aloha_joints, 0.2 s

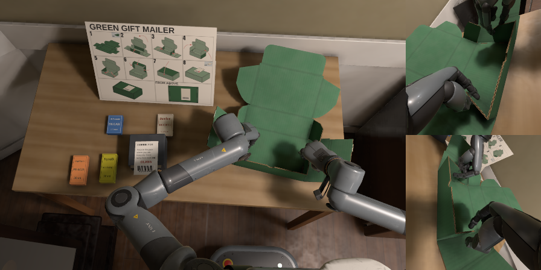R joints 20 59 -54 133 17 -64 37, 467 -120 67, 13 -16 -98, 81 58 1, 10, tips 17 27 123, 25 63 125, 6 44 75, -13 40 67. L joints 42 53 -59 112 62 -63 13, 512 96 43, -20 15 -97, -61 76 24, 0, tips 8 -48 119, 23 -46 122, 6 -45 64, -14 -42 56. Torso joints 660. Base. Camera 124 204 1213, 35 2 -94, 3 -100 -2
[0.738, 0.930, -1.022, 1.950, 1.078, -1.103, 0.219, 0.00, 0.008, -0.048, 0.119, 0.023, -0.046, 0.122, 0.006, -0.045, 0.064, -0.014, -0.042, 0.056, 0.357, 1.034, -0.949, 2.321, 0.292, -1.117, 0.650, 0.10, 0.017, 0.027, 0.123, 0.025, 0.063, 0.125, 0.006, 0.044, 0.075, -0.013, 0.040, 0.067, 0.660, 0.000, 0.000, 0.000]

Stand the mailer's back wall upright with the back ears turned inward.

[0.737, 0.928, -1.031, 1.945, 1.074, -1.110, 0.215, 0.00, 0.019, -0.065, 0.112, 0.022, -0.027, 0.110, 0.006, -0.045, 0.064, -0.013, -0.043, 0.056, 0.354, 1.031, -0.952, 2.312, 0.287, -1.109, 0.649, 0.05, 0.017, 0.030, 0.123, 0.025, 0.059, 0.124, 0.006, 0.044, 0.075, -0.013, 0.040, 0.067, 0.660, 0.000, 0.000, 0.000]
